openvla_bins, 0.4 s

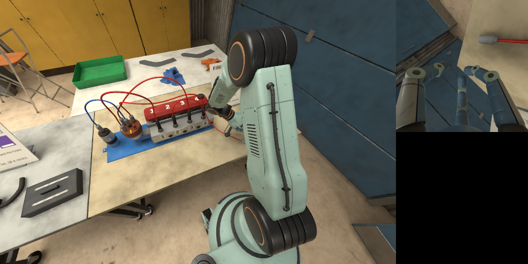R 279 -12 720, 79 45 41, -12 -54 83, 26, tips 0 -36 147, 12 6 147, -12 7 147. Base. Head -20 55. Camera 697, 0 -57 -82

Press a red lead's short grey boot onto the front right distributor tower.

138 121 139 158 125 177 47 128 128 128 128 128 128 128 128 128 128 128 128 128 128
